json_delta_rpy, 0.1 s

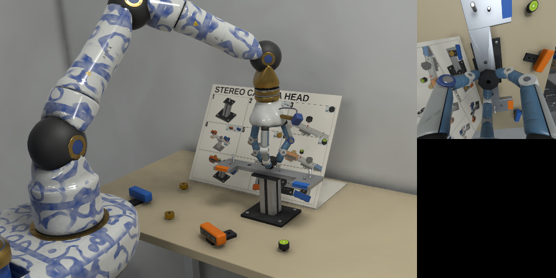R 516 -203 150, 1 -1 -100, -76 65 -1, 32, tips 0 -22 146, 24 13 146, -19 14 146. Base. Camera -533 -855 603, 74 60 -30, 61 -79 -7

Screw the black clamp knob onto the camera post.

{"arm": {"grip": 0.12, "thumb": {"thumb_x": -0.5, "thumb_y": -3.6, "thumb_z": 1.6}, "index": {"index_x": 6.8, "index_y": 3.3, "index_z": 3.7}, "middle": {"middle_x": -5.6, "middle_y": 3.5, "middle_z": 3.0}}}
